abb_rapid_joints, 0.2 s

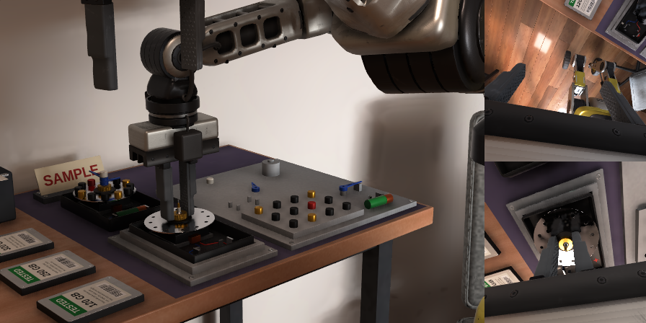R joints 86 2 -99 72 -91 81 90, 461 45 902, -1 -1 -100, -33 -94 1, 21. L joints -8 122 33 126 -51 89 -134, 298 271 1142, 0 0 -100, 0 -100 0, 110. Torso joints 430. Base. Camera -190 824 1266, 55 -79 -28, -82 -57 -1
T_ROB_R: MoveAbsJ [86.1,1.9,-98.9,71.8,-90.8,80.9,89.6], vmax, fine, tool0;
T_ROB_R: g_MoveTo 20.6;
T_ROB_L: MoveAbsJ [-7.7,121.7,32.6,125.6,-51.4,88.6,-133.6], vmax, fine, tool0;
T_ROB_L: g_MoveTo 110.0;
Set_torso [429.5];
Set_base [0.0,0.0,0.0];

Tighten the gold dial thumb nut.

T_ROB_R: MoveAbsJ [86.0,2.0,-98.8,72.3,-91.2,80.3,117.5], vmax, fine, tool0;
T_ROB_R: g_MoveTo 14.0;
T_ROB_L: MoveAbsJ [-7.6,121.6,32.5,125.5,-51.4,88.6,-133.7], vmax, fine, tool0;
Set_base [-0.2,0.1,0.0];
